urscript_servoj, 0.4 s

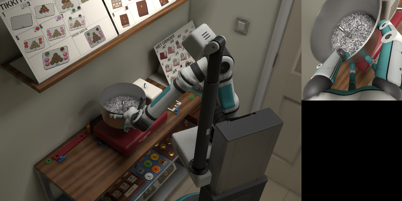R joints -80 7 131 -69 57 -51, 328 373 1085, 80 -1 -61, -61 1 -80, 54, tips 0 3 139, 89 -22 144, 27 43 148, -27 43 149, -88 -24 145. Torso joints 701. Base. Camera -821 722 2286, 68 -28 -68, -37 -93 0
servoj([-1.3919, 0.1178, 2.2949, -1.2008, 1.0012, -0.8938])
rq_move(168)
set_thumb([0.000, 0.003, 0.139])
set_index([0.089, -0.022, 0.144])
set_middle([0.027, 0.043, 0.148])
set_ring([-0.027, 0.043, 0.149])
set_little([-0.088, -0.024, 0.145])
set_torso([0.701])
set_base([0.000, 0.000, 0.0000])

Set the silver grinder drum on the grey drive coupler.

servoj([-1.4168, 0.2189, 2.3164, -1.3019, 1.0178, -0.7285])
rq_move(193)
set_thumb([0.000, 0.017, 0.127])
set_index([0.075, -0.026, 0.149])
set_middle([0.025, 0.033, 0.147])
set_ring([-0.023, 0.030, 0.147])
set_little([-0.073, -0.029, 0.149])
